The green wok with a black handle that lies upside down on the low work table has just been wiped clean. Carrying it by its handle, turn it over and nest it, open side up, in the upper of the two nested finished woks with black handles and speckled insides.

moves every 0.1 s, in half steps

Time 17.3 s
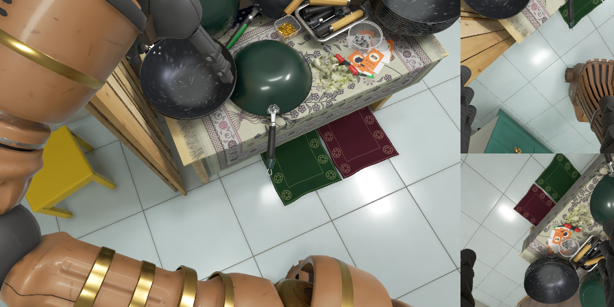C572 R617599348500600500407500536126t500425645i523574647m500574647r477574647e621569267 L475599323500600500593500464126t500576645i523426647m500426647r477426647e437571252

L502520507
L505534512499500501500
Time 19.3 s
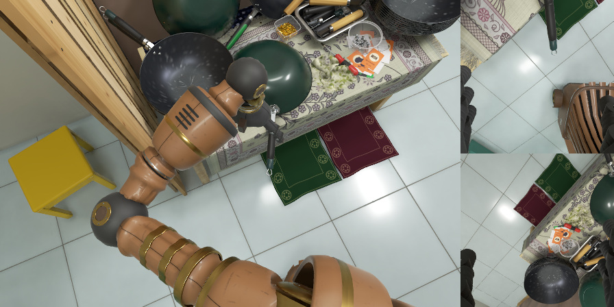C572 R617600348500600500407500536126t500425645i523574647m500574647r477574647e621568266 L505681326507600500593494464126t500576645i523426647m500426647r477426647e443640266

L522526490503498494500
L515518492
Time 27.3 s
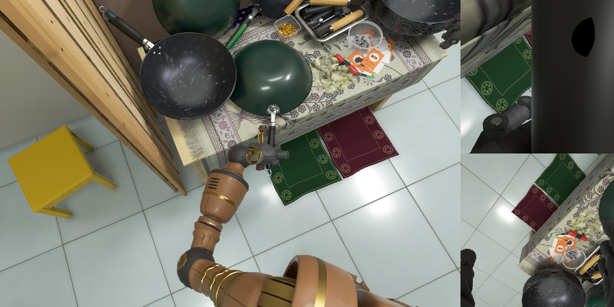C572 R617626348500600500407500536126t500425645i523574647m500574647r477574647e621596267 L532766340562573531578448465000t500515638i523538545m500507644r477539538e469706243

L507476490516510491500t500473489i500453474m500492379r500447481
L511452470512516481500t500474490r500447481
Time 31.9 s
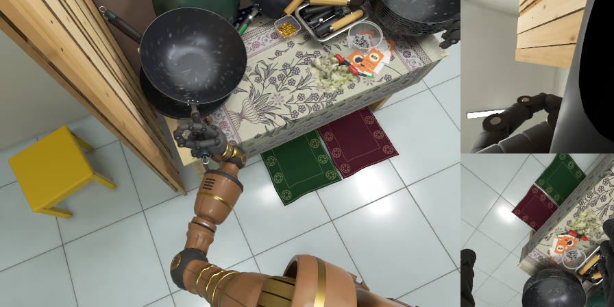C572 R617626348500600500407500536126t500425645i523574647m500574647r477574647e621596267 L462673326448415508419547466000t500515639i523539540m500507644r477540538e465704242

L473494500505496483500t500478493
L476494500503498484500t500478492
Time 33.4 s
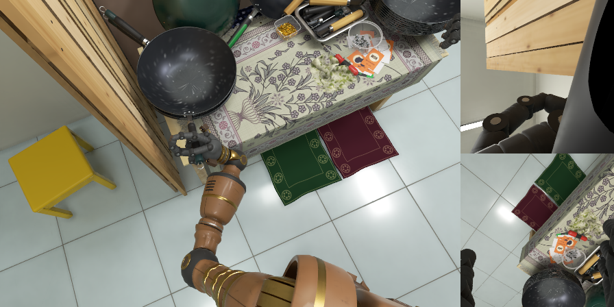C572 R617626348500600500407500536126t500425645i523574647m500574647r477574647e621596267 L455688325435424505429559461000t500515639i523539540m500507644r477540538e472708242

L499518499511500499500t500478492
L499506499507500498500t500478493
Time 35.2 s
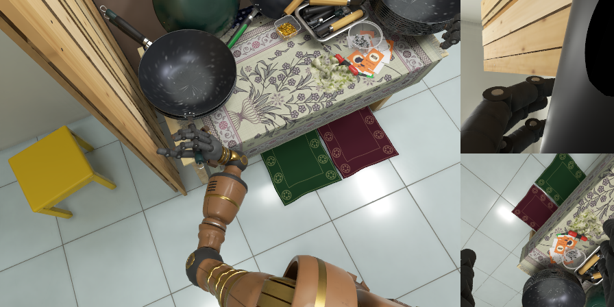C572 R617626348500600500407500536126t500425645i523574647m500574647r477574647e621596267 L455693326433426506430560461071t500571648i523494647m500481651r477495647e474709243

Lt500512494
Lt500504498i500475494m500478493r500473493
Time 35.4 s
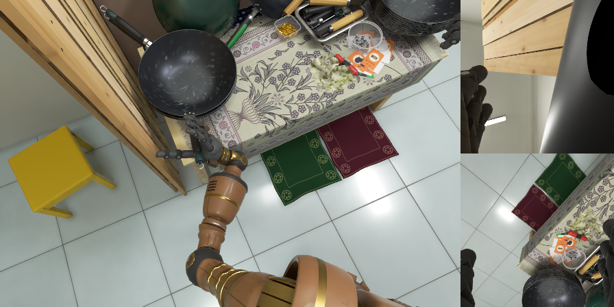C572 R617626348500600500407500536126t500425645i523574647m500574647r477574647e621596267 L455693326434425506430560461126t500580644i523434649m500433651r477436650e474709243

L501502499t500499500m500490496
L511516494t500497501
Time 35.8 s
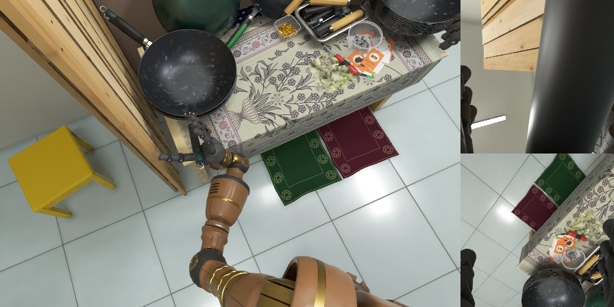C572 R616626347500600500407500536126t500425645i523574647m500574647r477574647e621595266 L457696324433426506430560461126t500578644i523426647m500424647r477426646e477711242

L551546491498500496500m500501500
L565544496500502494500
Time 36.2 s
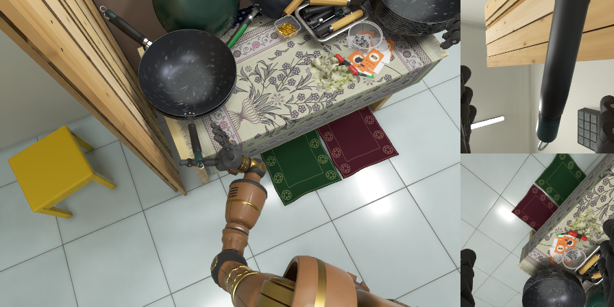C572 R617626348500600500407500536126t500425645i523574647m500574647r477574647e621595266 L471707323431428507432562461126t500577645i523426647m500425647r477426646e492716242

L577528501498500496500
L571524502500500494500t500499500
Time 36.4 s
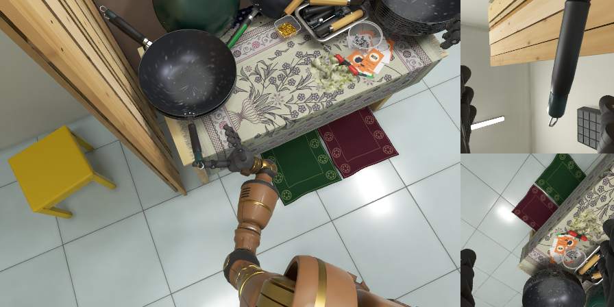C572 R617626348500600500407500536126t500425645i523574647m500574647r477574647e621595266 L479710323429430508433563460126t500576645i523426647m500426647r477426646e500718242

L564520501
L557520500500502497500
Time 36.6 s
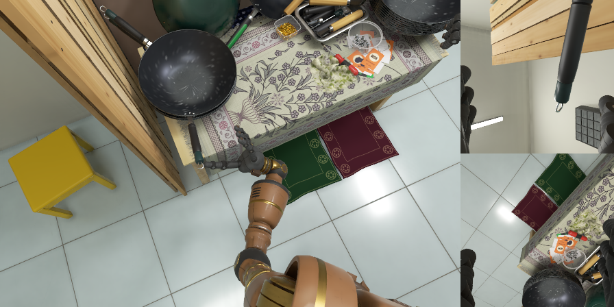C572 R617626348500600500407500536126t500425645i523574647m500574647r477574647e621595266 L487712323428431507434564460126t500575645i523426647m500426647r477426646e506719244

L549518499498502496500
L530510500
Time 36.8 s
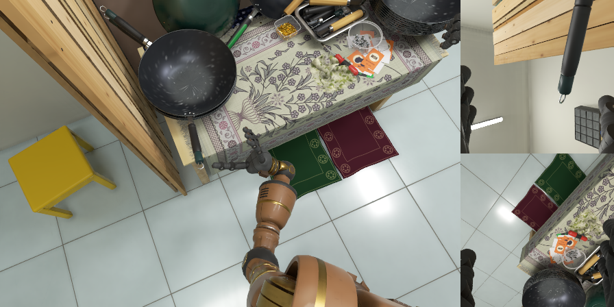C572 R617626348500600500407500536126t500425645i523574647m500574647r477574647e621595266 L492715323427432508435565461126t500575645i523426647m500426647r477426646e511719244

L510502501
L500500500
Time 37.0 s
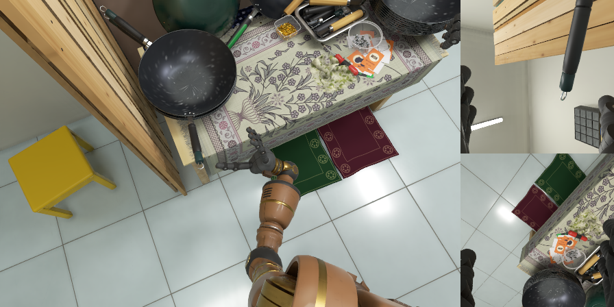C572 R617626348500600500407500536126t500425645i523574647m500574647r477574647e621595266 L494715324427432508435565461126t500575645i523426647m500426647r477426646e512719244

hold
hold
hold
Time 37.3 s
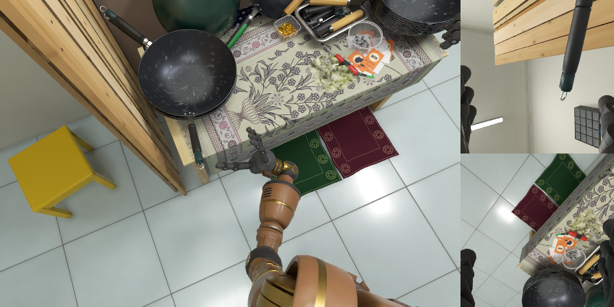C572 R617626348500600500407500536126t500425645i523574647m500574647r477574647e621595266 L494715323427432508435565461126t500575645i523426647m500426647r477426646e512719244

hold
hold
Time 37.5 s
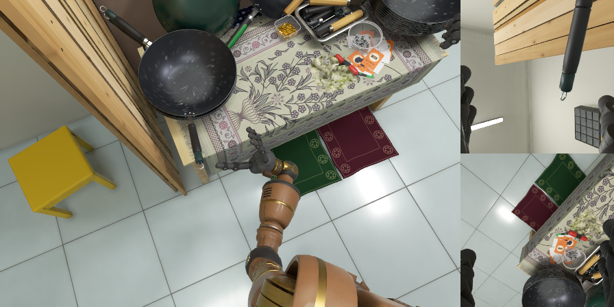C572 R617626348500600500407500536126t500425645i523574647m500574647r477574647e621595266 L494715324427432508435565460126t500575645i523426647m500426647r477426646e512719244

R501498499
hold
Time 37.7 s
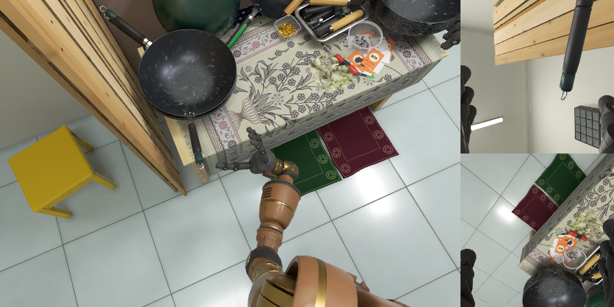C572 R617626347500600500407500536126t500425645i523574647m500574647r477574647e621595266 L494715323427432508435565461126t500575645i523426647m500426647r477426646e512719244

R499500501
hold
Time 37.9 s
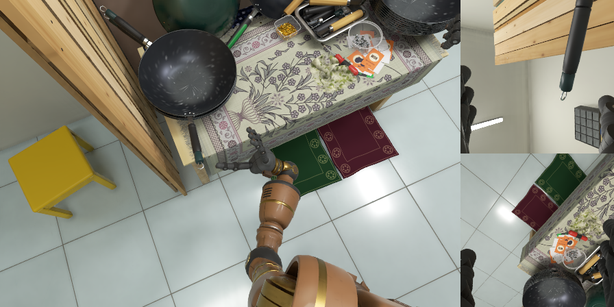C572 R617626348500600500407500536126t500425645i523574647m500574647r477574647e621596267 L494715324427432508435565460126t500575645i523426647m500426647r477426646e512719244

hold
hold
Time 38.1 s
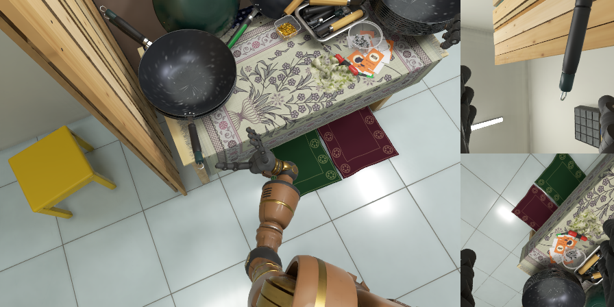C572 R617626348500600500407500536126t500425645i523574647m500574647r477574647e621596267 L494715323427432508435565460126t500575645i523426647m500426647r477426646e512719244

R500500500
hold
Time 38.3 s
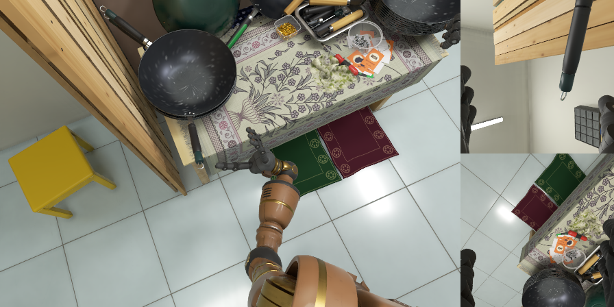C572 R617626348500600500407500536126t500425645i523574647m500574647r477574647e621597267 L494715323427432508435565460126t500575645i523426647m500426647r477426646e512719244

hold
R501498499
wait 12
L500498497
R500498500
R501500501 L503500503
Re500494497
done
